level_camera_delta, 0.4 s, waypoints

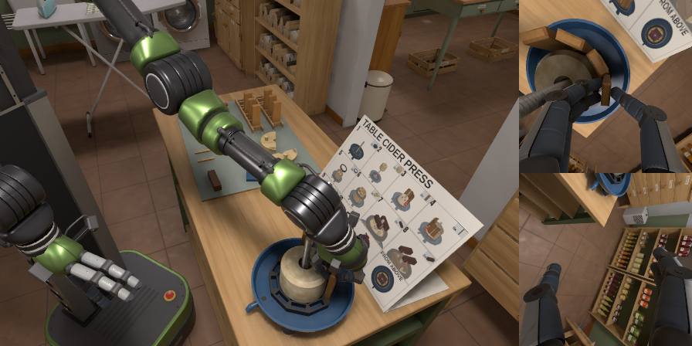R -248 554 293, 72 64 -28, 59 -77 -23, 126, tips 0 -75 146, 12 74 147, -12 74 147. L 162 626 384, 7 98 20, 86 5 -51, 11, tips 0 15 146, 12 -13 146, -12 -12 146. Base. Camera 773, 0 67 74, 100 -1 0

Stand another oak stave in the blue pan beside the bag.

R500500500t500500500i500500500m500500500 L502448505501498502524t500511500i500488500m500487500 B500500500
